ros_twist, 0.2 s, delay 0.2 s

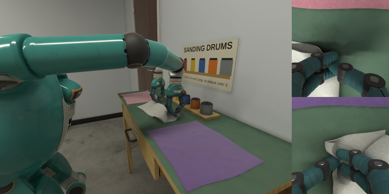R 609 -115 886, -4 -1 -100, -100 0 4, 0, tips 0 -10 143, 12 2 146, -12 3 145. L 623 105 886, -3 -1 -100, 100 0 -3, 0, tips 0 -8 140, 12 -11 145, -12 -11 144. Base. Camera 276 -668 1160, 31 91 -28, 94 -33 -5

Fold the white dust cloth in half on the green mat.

right_twist: {linear: {x: 0.008, y: 0.002, z: -0.002}, angular: {x: 0.02, y: -0.04, z: 0.00}}
right_gripper: {position: 0.000}
right_thumb: {thumb_x: 0.000, thumb_y: 0.000, thumb_z: 0.000}
right_index: {index_x: 0.000, index_y: 0.000, index_z: 0.000}
right_middle: {middle_x: 0.000, middle_y: 0.000, middle_z: 0.000}
left_twist: {linear: {x: 0.007, y: 0.001, z: -0.002}, angular: {x: 0.01, y: -0.04, z: 0.00}}
left_gripper: {position: 0.000}
left_thumb: {thumb_x: 0.000, thumb_y: 0.000, thumb_z: 0.000}
left_index: {index_x: 0.000, index_y: 0.000, index_z: 0.000}
left_middle: {middle_x: 0.000, middle_y: 0.000, middle_z: 0.000}
cmd_vel: {linear: {x: 0.000, y: 0.000}, angular: {z: 0.00}}
